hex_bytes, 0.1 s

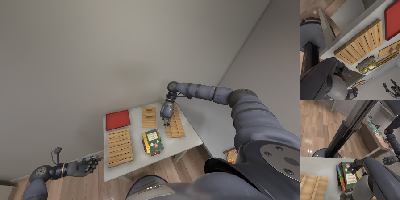R 120 583 356, 0 100 0, -33 0 -94, 60, tips 15 9 124, 24 84 125, 6 84 125, -9 40 66, -21 39 59. L -284 619 137, 93 -17 31, -16 -99 -6, 19, tips 15 -23 124, 15 -71 125, 7 -43 74, -10 -40 66, -21 -39 59. Base. Camera 771, 0 74 68, 100 0 0

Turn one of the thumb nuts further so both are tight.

done
